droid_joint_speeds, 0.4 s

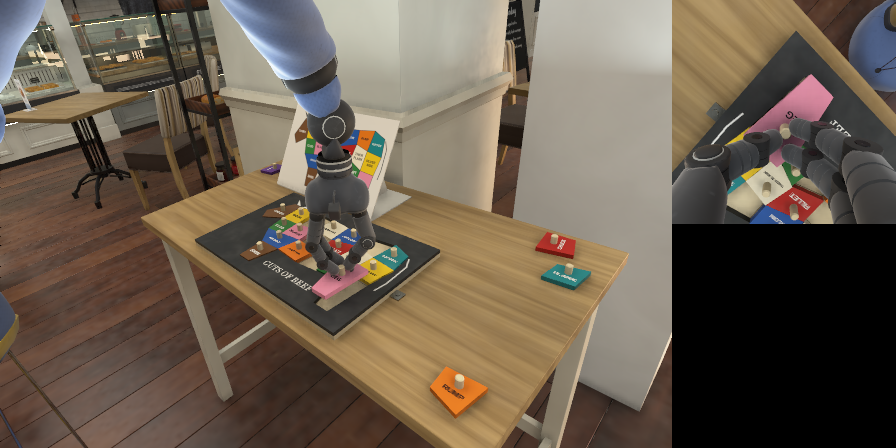R joints 32 136 -69 126 -50 18 14, 190 -768 78, -3 3 -100, 18 98 2, 2, tips 0 -13 177, 15 14 179, -15 8 177. Torso joints 564. Base. Camera -459 -751 529, 87 -2 -49, -8 -99 -10

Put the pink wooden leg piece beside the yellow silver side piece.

[0.01, -0.04, -0.05, 0.00, 0.03, -0.04, 0.00, 1.00, 0.000, 0.000, 0.000, 0.000, 0.000, 0.000, 0.000, 0.000, 0.000, 0.000, 0.000, 0.000, 0.000]
